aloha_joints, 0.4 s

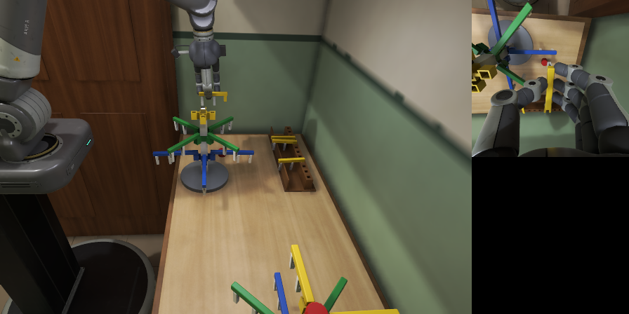R joints -3 16 26 99 -24 72 -81, 538 243 280, 6 9 -99, -3 100 9, 6, tips 0 -16 175, 30 14 177, 0 14 177, -30 13 177. Torso joints 725. Base. Camera 564 -698 675, 7 81 -58, 100 -6 4
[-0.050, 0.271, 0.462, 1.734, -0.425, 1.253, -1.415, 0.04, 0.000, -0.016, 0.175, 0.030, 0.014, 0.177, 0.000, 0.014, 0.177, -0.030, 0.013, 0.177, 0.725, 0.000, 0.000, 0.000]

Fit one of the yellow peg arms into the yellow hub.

[0.098, -0.023, 0.421, 1.977, -0.277, 1.311, -1.695, 0.00, 0.000, 0.004, 0.166, 0.030, 0.002, 0.172, 0.000, 0.003, 0.174, -0.030, 0.003, 0.173, 0.725, 0.000, 0.000, 0.000]
